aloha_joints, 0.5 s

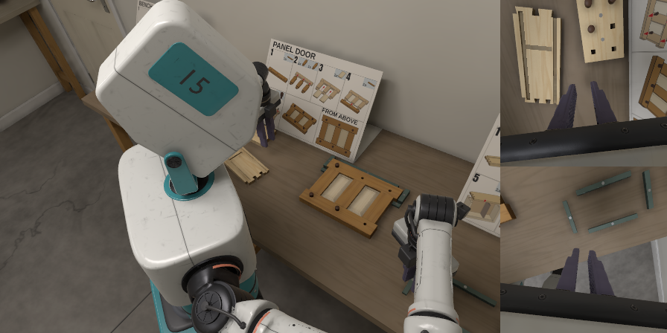R joints 115 52 -110 107 -76 85 49, 442 -250 137, 0 0 -100, 4 -100 0, 18. L joints 84 86 -86 122 -91 88 -25, 347 388 68, 0 -1 -100, 87 49 0, 28. Torso joints 362. Base. Camera 92 -547 994, 13 67 -73, 93 -34 -15
[1.470, 1.504, -1.503, 2.128, -1.589, 1.538, -0.433, 0.22, 1.999, 0.906, -1.926, 1.866, -1.328, 1.481, 0.858, 0.14, 0.362, 0.000, 0.000, 0.000]

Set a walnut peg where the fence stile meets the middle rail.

[1.448, 1.705, -1.482, 1.990, -1.567, 1.533, -0.771, 0.22, 2.002, 0.905, -1.925, 1.864, -1.325, 1.486, 0.857, 0.14, 0.360, 0.000, 0.000, 0.000]
